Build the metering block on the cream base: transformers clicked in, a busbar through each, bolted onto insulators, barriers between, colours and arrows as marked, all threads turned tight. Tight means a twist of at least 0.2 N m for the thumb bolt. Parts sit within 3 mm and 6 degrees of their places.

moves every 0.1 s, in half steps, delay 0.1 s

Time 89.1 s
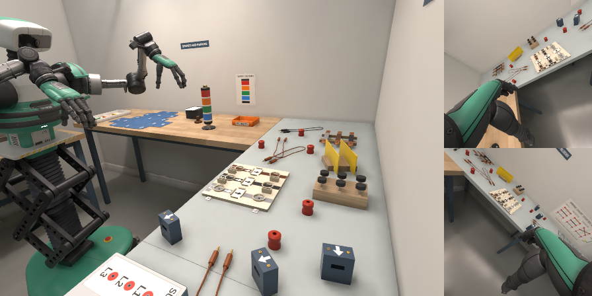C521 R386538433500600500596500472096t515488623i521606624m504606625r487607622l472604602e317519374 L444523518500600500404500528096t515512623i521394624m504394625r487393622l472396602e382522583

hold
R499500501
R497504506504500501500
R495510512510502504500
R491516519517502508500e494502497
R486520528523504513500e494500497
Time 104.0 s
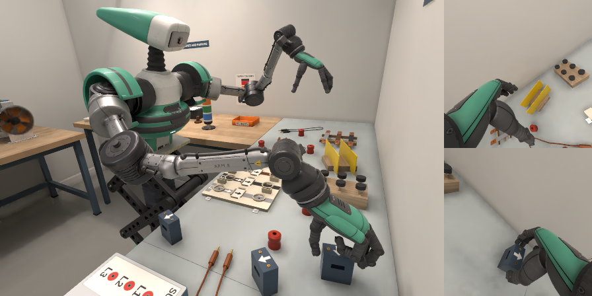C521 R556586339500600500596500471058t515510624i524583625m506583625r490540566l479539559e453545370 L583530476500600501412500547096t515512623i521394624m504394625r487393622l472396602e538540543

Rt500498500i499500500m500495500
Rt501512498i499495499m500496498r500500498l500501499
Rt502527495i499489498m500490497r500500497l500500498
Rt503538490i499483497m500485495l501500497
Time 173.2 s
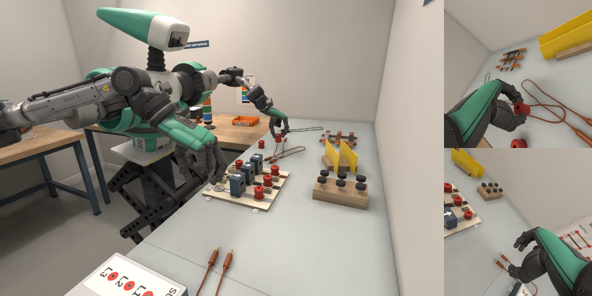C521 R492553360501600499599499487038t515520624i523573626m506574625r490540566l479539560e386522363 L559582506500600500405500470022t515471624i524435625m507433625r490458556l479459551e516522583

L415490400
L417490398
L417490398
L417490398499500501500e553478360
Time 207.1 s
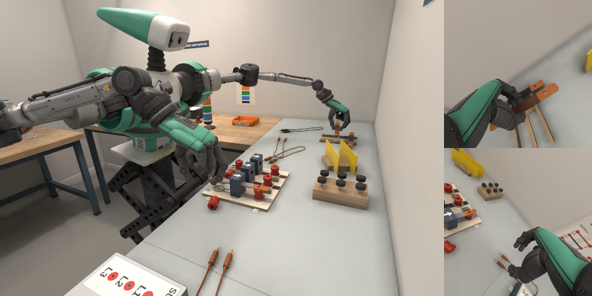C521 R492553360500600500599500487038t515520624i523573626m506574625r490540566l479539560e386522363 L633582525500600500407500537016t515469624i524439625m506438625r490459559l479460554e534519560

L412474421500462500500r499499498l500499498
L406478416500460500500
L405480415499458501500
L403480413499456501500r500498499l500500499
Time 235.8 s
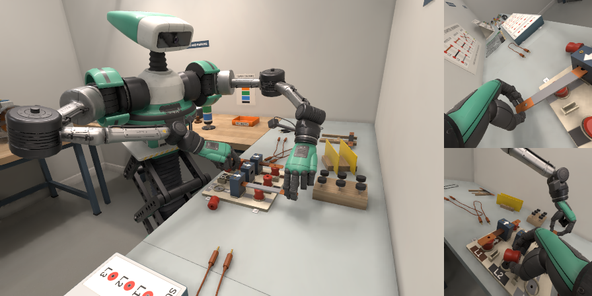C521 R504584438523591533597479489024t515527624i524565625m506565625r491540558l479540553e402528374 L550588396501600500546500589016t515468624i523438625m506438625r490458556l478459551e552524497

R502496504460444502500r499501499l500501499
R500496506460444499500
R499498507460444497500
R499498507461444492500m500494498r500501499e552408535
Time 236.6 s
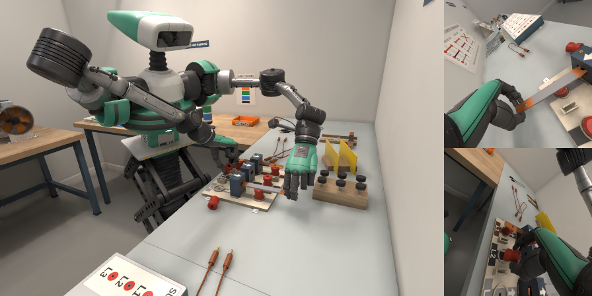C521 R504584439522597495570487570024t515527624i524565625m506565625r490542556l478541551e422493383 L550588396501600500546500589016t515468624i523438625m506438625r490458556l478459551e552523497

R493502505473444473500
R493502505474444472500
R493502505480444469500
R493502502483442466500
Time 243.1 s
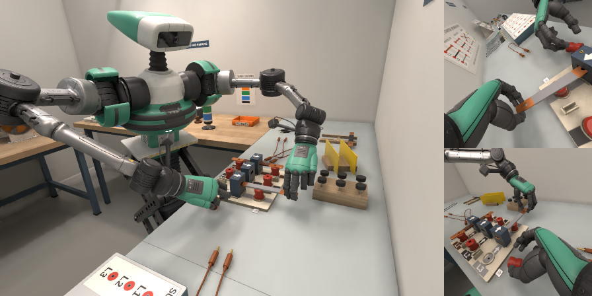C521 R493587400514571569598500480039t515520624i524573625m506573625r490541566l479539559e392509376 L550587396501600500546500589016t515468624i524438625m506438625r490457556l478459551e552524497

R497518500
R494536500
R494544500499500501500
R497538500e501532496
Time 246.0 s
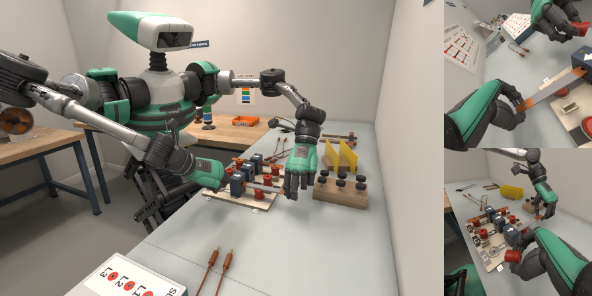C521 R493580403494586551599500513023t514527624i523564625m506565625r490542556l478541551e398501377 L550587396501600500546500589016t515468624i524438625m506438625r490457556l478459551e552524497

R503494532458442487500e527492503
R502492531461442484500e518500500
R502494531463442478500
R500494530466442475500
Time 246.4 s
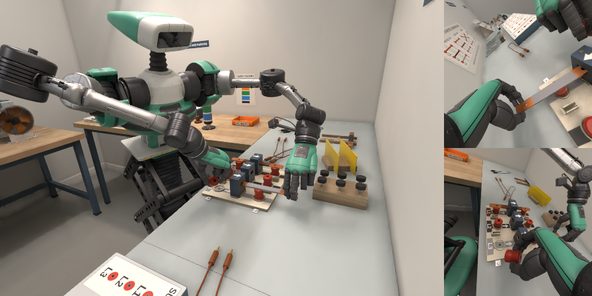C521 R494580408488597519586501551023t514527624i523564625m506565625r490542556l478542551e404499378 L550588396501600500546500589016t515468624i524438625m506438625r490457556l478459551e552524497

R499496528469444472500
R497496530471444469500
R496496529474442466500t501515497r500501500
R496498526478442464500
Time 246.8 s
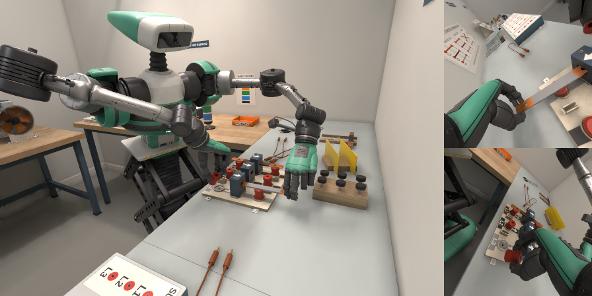C521 R494579413507600495559500581023t514527624i523564625m506565625r490542556l478542551e405499378 L550587396501600500546500589016t515468624i524438625m506438625r490457556l478459551e553524497

R496498523484442461500t502516496i499492498m500493498
R496500523488442460500t502518495i499491498
R496500523492444458500i499491497m499492497
R496500523495444458500t502518495
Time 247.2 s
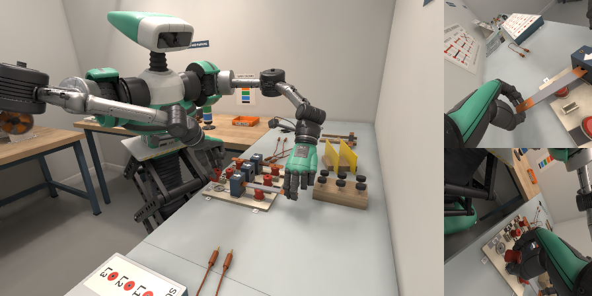C521 R495579418537592492521500598023t514527624i524564626m507566625r490543556l478542551e400506376 L550588396501600500546500589016t515468624i524438625m506438625r490457556l478459551e553524497

R497500519499442456500
R498504517503444457500
R499516513505454464500
R499530510504466474500
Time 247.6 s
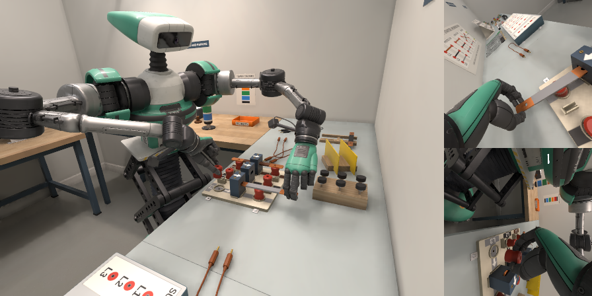C521 R495579422563577511483500598023t514527624i524564625m506566625r490543556l478542551e395518374 L550587396501600500546500589016t515468624i524438625m506438625r490457556l478459551e553524497

R499542507502480486500t502516496i499492498m500493498
R499544504503490494500t502513497i499494499m500495499e511518499
R499530501e508506500
Ri499493498m500494498e503500500
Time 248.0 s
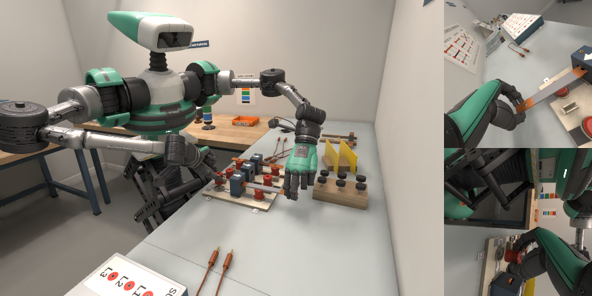C521 R495587424567571521470500595023t514527624i524565626m506566626r490543556l478542551e396525374 L550587396501600500546500589016t515468624i524438625m506438625r490457556l478459551e553524497

R500500500497500500500
R500498500
Lt501491498m499506498
R500500500
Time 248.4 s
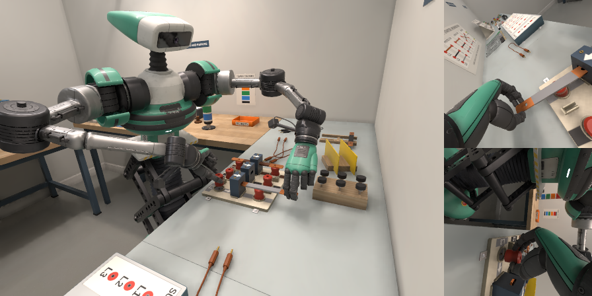C521 R495587424567571521470501595023t514527625i524564626m506566625r490543556l478542551e396525374 L550588396501600500546500589016t515468624i524438625m506438625r490457556l478459551e552524497

R497506495504500501500
R494514492507500504500
R495518493
R499518499503500503500
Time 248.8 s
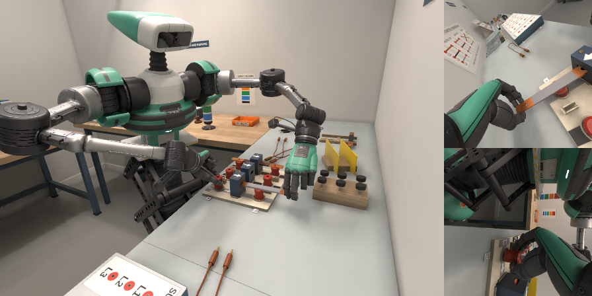C521 R494589423566571523470497595023t514527625i524564626m506566625r490543556l478542551e396526374 L550588396501600500546500589016t515469624i524438625m506438625r490457556l478459551e552524497

R500510500
Rt502514497
Rt503516496i499492498m500492498
R499502499t503517495i499491497m500492497
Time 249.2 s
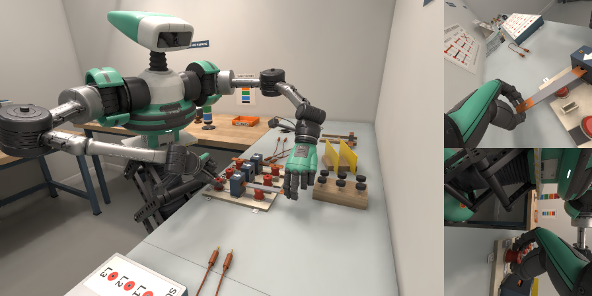C521 R494591423566572524470496595023t514527625i524564626m506566625r490543556l478542551e397528374 L550587396501600500546500589016t515469624i524438625m505438625r490457556l478459551e552524497

Rt502511497i499494498m500495498
Rt500503499i500498499m500498499
Rt500499500i500501500m500501500
Rt500499500i500501500m500501500
Rt500498500i500502500m500502500
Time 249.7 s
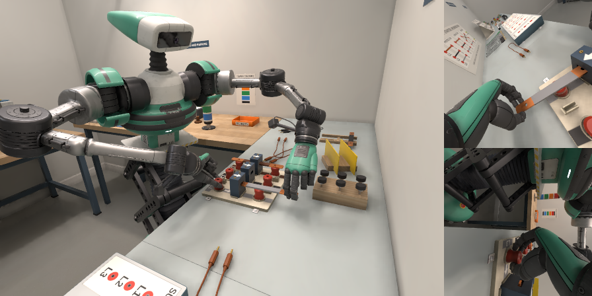C521 R494591423566572523470496595026t514526625i524566625m506567626r490543556l478542551e397528374 L550587396501600500546500589016t515469624i524438625m505438625r490457556l478459551e552524497

Rt500498500i500503500m500502500
Rt500495500i500506500m500506500r500499501l500499501
Rt501494500i500507500m500506500r500498504
Rt501496500m500504500r500499503l501498505
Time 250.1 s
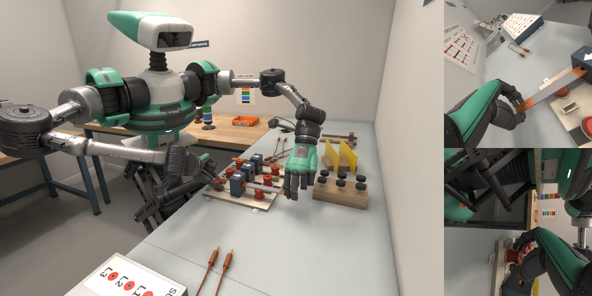C521 R494591423566572523470496595033t514523624i524570625m506571626r490542557l478541551e397528374 L550588396501600500546500589016t515469624i524438625m505438625r490457556l478459551e552524497

Rt501498500r500499507l501499503
Rl501499506
Re493522502
R500500503r500500502l500499504e485542505
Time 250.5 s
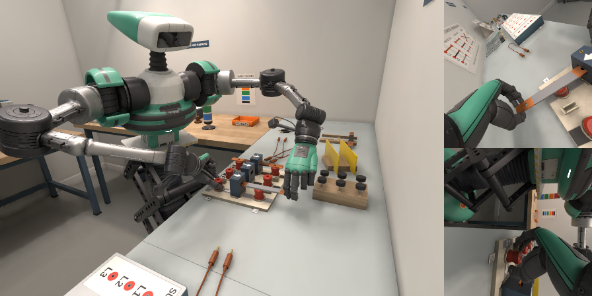C521 R494591423566572523470496595040t515520624i524574625m506574626r490541564l479539557e397528374 L550587396501600500546500589016t515469624i524438625m505438625r490457556l478459551e552524497

Rr500500502l500500502e484554509
R501498501e485552511
Re486552512
Re489554515
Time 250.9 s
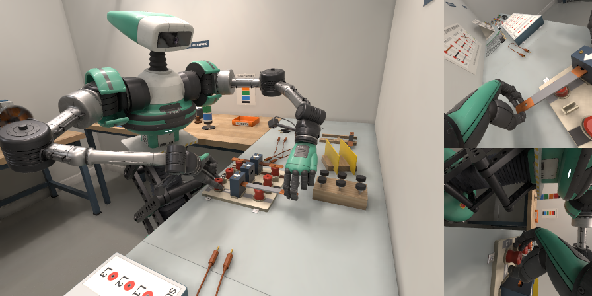C521 R494591423566572523470497595040t515519624i524574625m506574626r490541566l478539560e394537376 L550587396501600500546500589016t515469624i524438625m505438625r490457556l478459551e552524497

R500498503e490554518
R500498503e491554519
Re493556523 Lt500490497m500505498
R501498501501500499500e496558526
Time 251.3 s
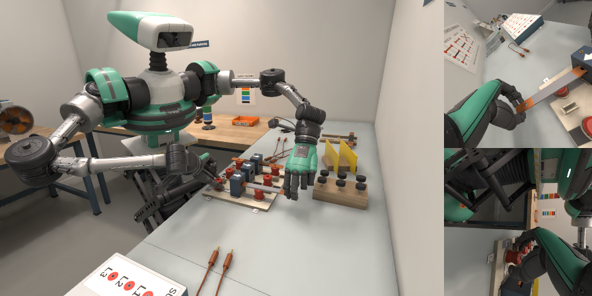C521 R494591423566572523470497595040t515519624i524574625m506574626r490541566l478539560e392548379 L550588396501600500546500589016t515469624i524438625m505438625r490457556l478459551e552524497

Re497558530
Re500560533
Re502560537
R500500503e506562541
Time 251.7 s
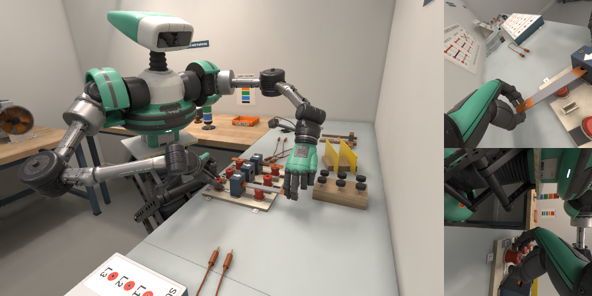C521 R494591422566571523470496595040t515519624i524574625m506574626r490541566l478539560e391560385 L550588396501600500546500589016t515468624i524438625m506438625r490457556l478459551e552524497

R500484503e509546532
R499460501e511516512
R497440497499502501500
R495432493499506501500
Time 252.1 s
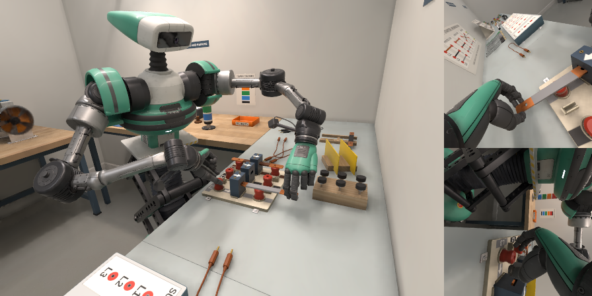C521 R494586423566572523470497595040t515519624i524574625m506574626r490541566l478539560e393569391 L550587396501600500546500589016t515468624i524438625m506438625r490457556l478459551e552524497

R485436481499518504500
R473448465499536510500
R460460448499550516500
R451470438500562518500
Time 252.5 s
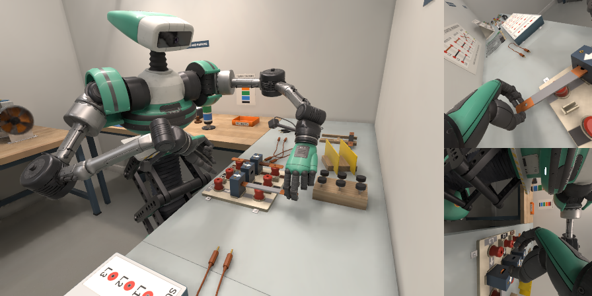C521 R490575417565575510488497599040t515519624i524574625m506574626r490541566l478539560e389563388 L550588396501600500546500589016t515468624i524438625m506438625r490457556l478459551e552524497

R447474431500566521500
R446476428503568521500
R448476426505570521500
R448476426510570519500
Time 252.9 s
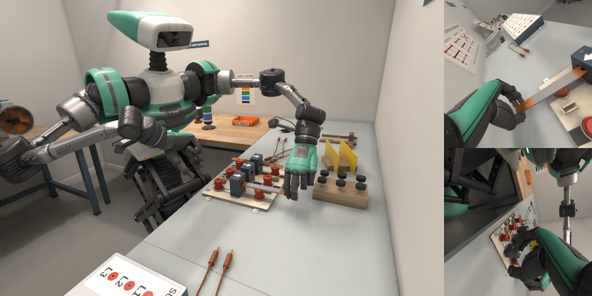C521 R479570402552584483534498594040t515519624i524574625m506574626r490541566l478539560e371550387 L550588396501600500546500589016t515468624i524438625m506438625r490457556l478459551e552524497

R448476426512568519500
R448476424514568518500
R448476424515570516500
R449476422516570515500
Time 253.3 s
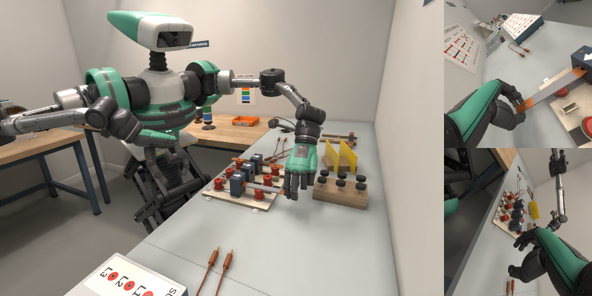C521 R468565386528591471575498566040t515519624i524574625m506574626r490541566l478539560e356529390 L550588396501600500546500589016t515468624i524438625m506438625r490457556l478459551e552524497

R448476421516570512500
R448478421519568509500
R446476419520568507500
R445476421520568505500
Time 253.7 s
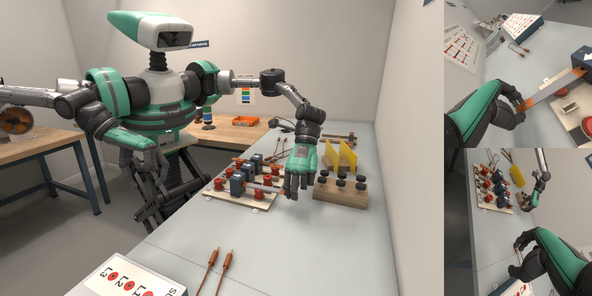C521 R456561371508596475597498523040t515519624i524574625m506574626r490541566l478539560e351506398 L550588396501600500546500589016t515468624i524438625m506438625r490457556l478459551e552524497

R443476420520570502500
R443478420521570500500
R445478421521568497500
R445480427520564496500e521434527
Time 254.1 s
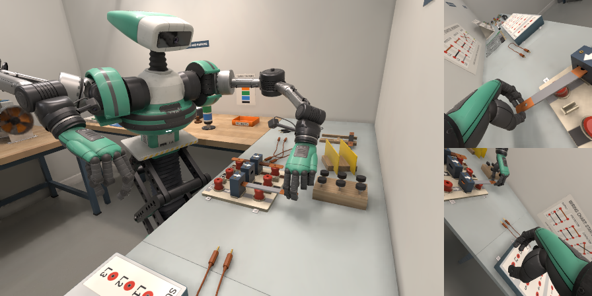C521 R445556355498599489596499474040t515519624i524574625m506574626r490541566l478539560e350494405 L550587396501600500546500589016t515468624i524438625m506438625r490457556l478459551e552524497

R453482436515554495500e539412532
R463484451510542495500e545418527
R479488470504526496500e532448518
R491494486501512499500e515478508
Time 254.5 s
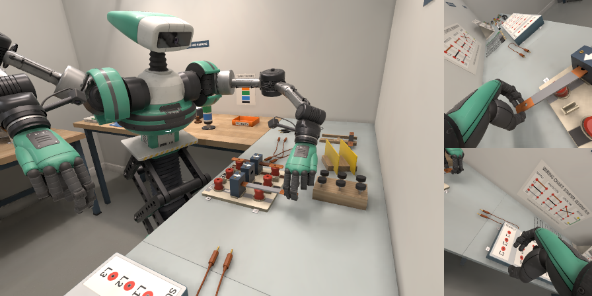C521 R436553343500600500581500442040t515519624i524574625m506574626r490541566l478539560e356480410 L550587396501600500546500589016t515468624i524438625m506438625r490457556l478459551e552524497

hold
hold
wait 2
R499500501
R500502503
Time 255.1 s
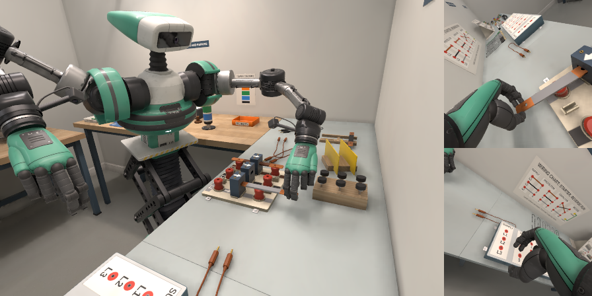C521 R436552342500600500580500440040t515519624i524574625m506574626r490541566l478539560e358477411 L550588396501600500546500589016t515468624i524438625m506438625r490457556l478459551e552524497

R500502503
hold
hold
L490504505505500507500
L479508511508498510500
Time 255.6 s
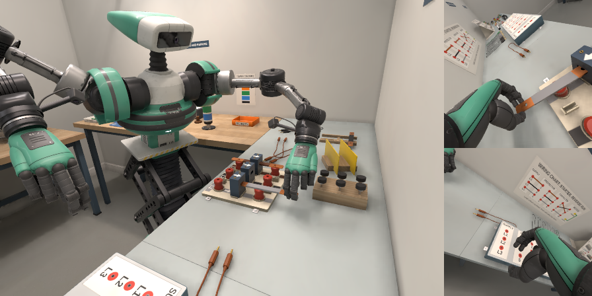C521 R436553343500600500580500440040t515519624i524574625m506574626r490541566l478539560e358477411 L550587396501600500546500589016t515468624i524438625m506438625r490457556l478459551e552524497

L473508516506498508500
L470502519
R499498501 L467500519
L464500519
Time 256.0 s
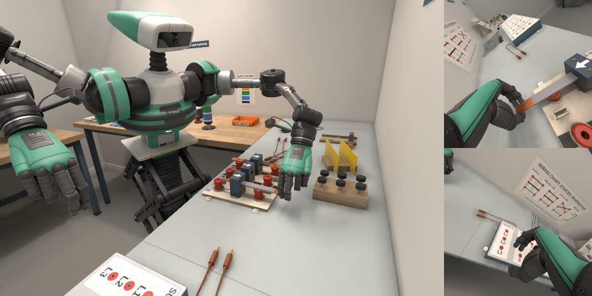C521 R436553343500600500580500440040t515519624i524574625m506574626r490541566l478539560e358477411 L545589398496600503545499589016t514468624i524438625m506438625r490457556l478459551e553524498

L466498517
L467496519500500497500e505482518
L467494519497500495500e505476518
L467492519495500493500
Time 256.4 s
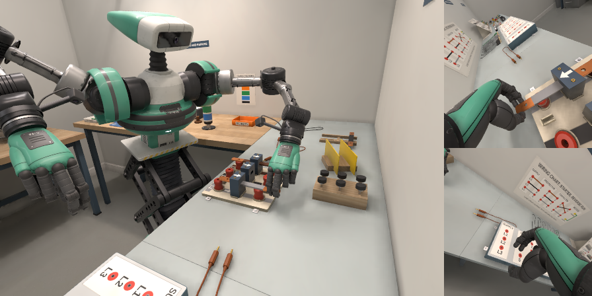C521 R436553343500600500580500440040t515519624i524574625m506574626r490541566l478539560e358477411 L539588402496600503545499589016t514468624i524438625m506438625r490457556l478459551e554522502

L470496516
L475498513
L485502508
L495500503
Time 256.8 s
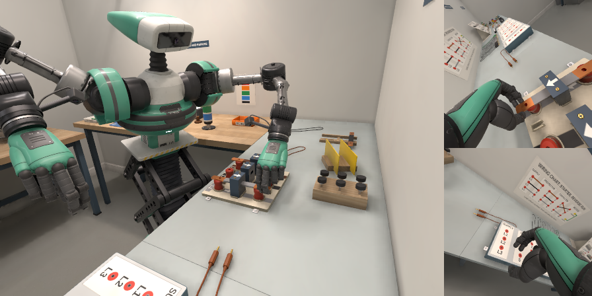C521 R435552343500600500580500440040t515519624i524574625m506574626r490541566l478539560e358477411 L533588405499600501545500589016t514468624i524438625m506438625r490457556l478459551e555519505

L500498500
hold
hold
hold
L500500500501498499500
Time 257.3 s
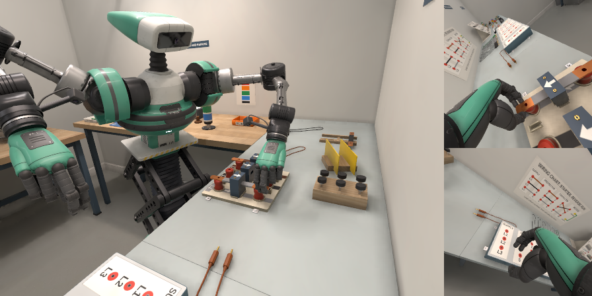C521 R435553343500600500580500440040t515519624i524574625m506574626r490541566l478539560e358477411 L532588405499600501545499589016t514468624i524438625m506438625r490457556l478459551e555518506

hold
L500498500500498500500
hold
hold
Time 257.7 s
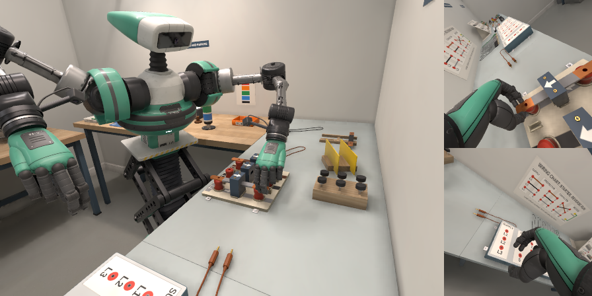C521 R435553343500600500580500440040t515519624i524574625m506574626r490541566l478539560e358477411 L532588405500600501544499590016t514468624i524438625m506438625r490457556l478459551e555518505

L500498500500498500500
hold
L500498500500498500500
hold
hold
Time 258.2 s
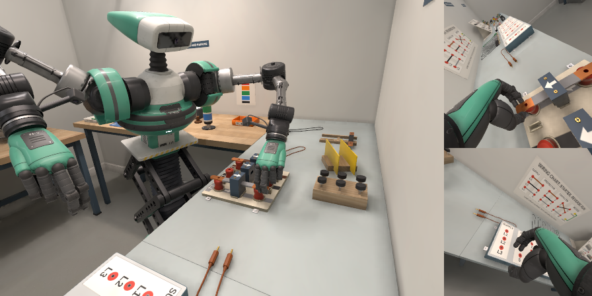C521 R435553343500600500580500440040t515519624i524574625m506574626r490541566l478539560e358477411 L532588405499600501542499591016t514468624i524438625m506438625r490457556l478459551e555518505

Lt500493498m501504499
Lt500497500i500501500m500501500
Lt500501500i500499500m500499500
L499500501t500501500i500498500
Lt500502500i500498500m500498500
Lt500502500i500497500m500498500
Lt500505500i500496500m500495500r500501501l500501501
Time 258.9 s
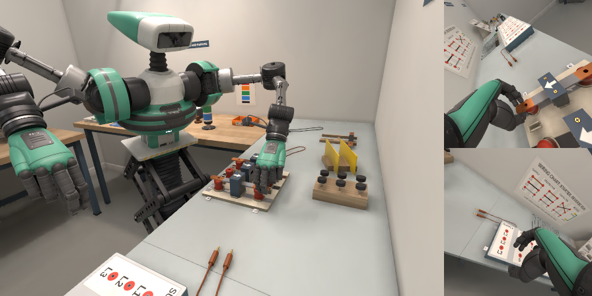C521 R436553343500600500580500440040t515519624i524574625m506574626r490541566l478539560e358477411 L532588405499600501542499591020t514471624i524436625m506436625r490457556l478459551e555518506

Lt501504500i500496500r500502504l501502503
Lt501503500r500501503l501502505
Lr500501507l500501504
L500496500r500501505
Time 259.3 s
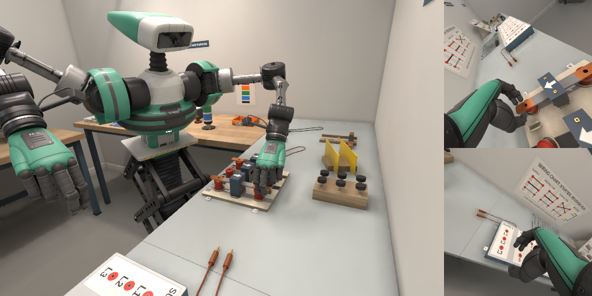C521 R435553343500600500580500440040t515519624i524574625m506574626r490541566l478539560e358477411 L532588405499600501542499591028t515475624i524432625m506431625r490459559l479461554e555518506

L500476500i500499500r500501505l500500502
L503454503
L509440508500496500500r500500502l501500502e499468516
L517442518500494500500e501472525
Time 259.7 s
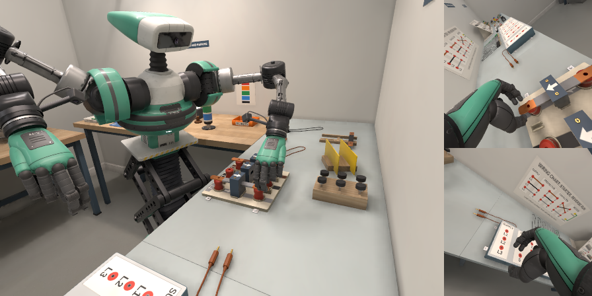C521 R436553343500600500580500440040t515519624i524574625m506574626r490541566l478539560e358477411 L532583405500600501543499591029t515475624i524431625m506431625r490460565l478461557e555516507

L530448530500488500500l500500502e504476541
L543462544500484500500l500500502e506488556
L564476563500476500500e504490576
L578492578500472500500
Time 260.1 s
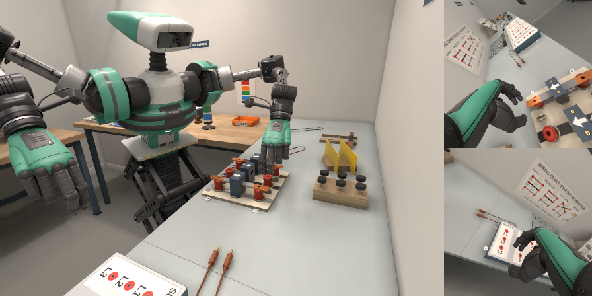C521 R435553343500600500580500440040t515519624i524574625m506574626r490541566l478539560e358477411 L538573411500600501535499594030t515475624i524431625m506431625r490460566l479461559e556511515

L587498586500468500500
L590506589501468499500
L593504588501468499500
L591502590500468500500e482512583
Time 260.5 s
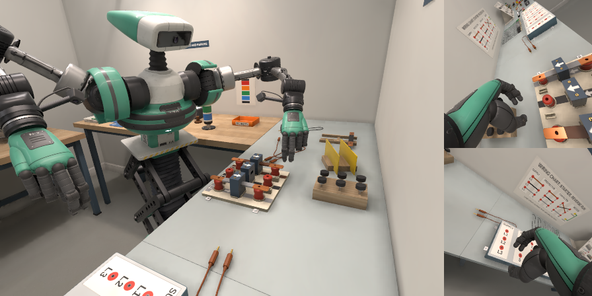C521 R435553343500600500580500440040t515519624i524574625m506574626r490541566l478539560e358477411 L555572428500600500515500599030t515475624i524431625m506431625r490460566l479461560e555513534

L590502589500466500500
L590502589500466500500
L591504590501466499500
L591502590501468499500
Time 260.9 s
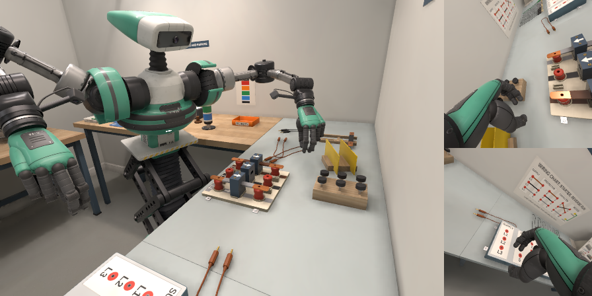C521 R435553343500600500580500440040t515519624i524574625m506574626r490541566l478539560e358477411 L573573446499600500491500600030t515475624i524431625m506431625r490460566l479461560e551517550

L590502589501468499500
L590504589500468500500
L590504589500468500500
L593502588501466499500
